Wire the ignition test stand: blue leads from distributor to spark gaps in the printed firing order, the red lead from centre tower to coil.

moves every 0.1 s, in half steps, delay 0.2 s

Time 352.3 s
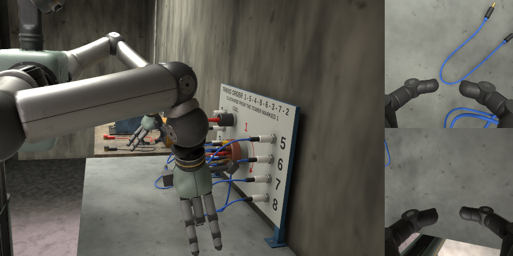C513 R504584413511592538525534410025t500478628i523603629m500520631r477601630e431525352 L459602600501596526588487545023t500522629i523398629m500480630r477398629e409496620

L527542603509524513500e517544505
L526548601507522512500e519556505
L526556594507522512500e522566504
L521570581506522514500e528572497
L516578561505520512500e536574489
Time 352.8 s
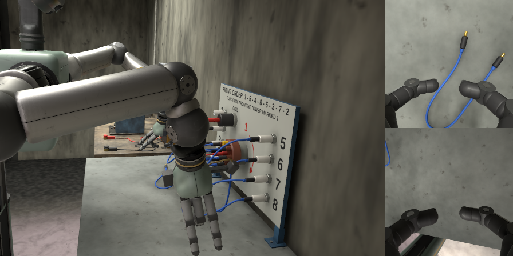C513 R504584413511592538525534410025t500478628i523603629m500520631r477601630e431525352 L467614629494594533597498524023t500522629i523398629m500480630r477398629e412507622

L511572534504514507500e528566489
L505556512503508503500e519550491
L501530498e510528494
hold
L501498498
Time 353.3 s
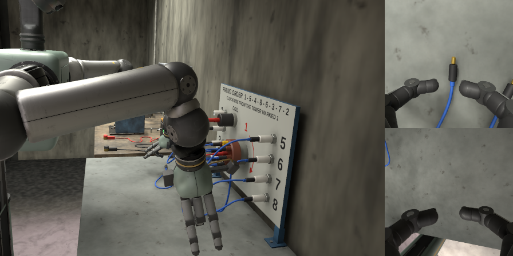C513 R504584413511592538525534410025t500478628i523603629m500520631r477601630e431525352 L470633644489592538599508510023t500522629i523398629m500480630r477398629e418525621

hold
L500502500
L499516502502500501500
L501530504504498501500
L502536507504496501500
